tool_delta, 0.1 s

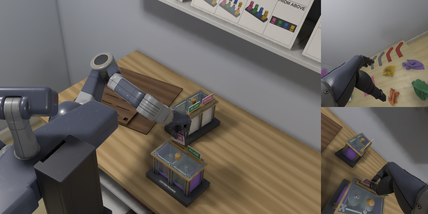R 75 1088 1081, 12 99 -5, 74 -6 67, 0, tips 15 38 124, 17 51 126, 7 45 63, -10 43 56, -22 42 51. L -764 1035 1070, 0 100 0, 85 0 -53, 96, tips 15 12 123, 21 -106 124, 4 -106 125, -13 -107 122, -28 -104 102. Base. Camera 1292, 1 66 75, 100 -1 0

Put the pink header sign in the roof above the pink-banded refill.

R499499507499500501501t502510497i501491497m500500501r500500500l500500500 L500500500 B500500500
